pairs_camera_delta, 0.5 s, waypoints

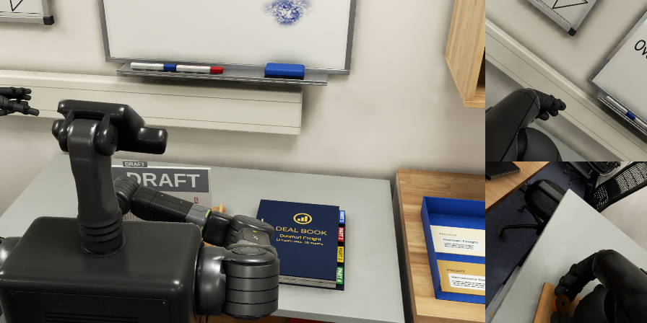R -377 241 1415, 0 87 50, -97 -11 20, 19, tips 15 28 125, 24 62 126, 6 63 126, -10 40 66, -21 39 60. L -507 -141 1381, 86 4 52, 44 46 -77, 96, tips 15 12 123, 21 -106 124, 4 -106 125, -13 -107 122, -28 -104 102. Base. Camera 1823, -1 -86 -50

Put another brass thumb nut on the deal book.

R: position x=+0 y=+0 z=+0 grip=-17 thumb thumb_x=+2 thumb_y=+16 thumb_z=-5 index index_x=-2 index_y=-9 index_z=-3 middle middle_x=+0 middle_y=-7 middle_z=-3 ring ring_x=+0 ring_y=+0 ring_z=-3 little little_x=+0 little_y=+0 little_z=-3 | L: position x=+0 y=+0 z=+0 | base forward=+0 left=+0 turn_left=+0.0
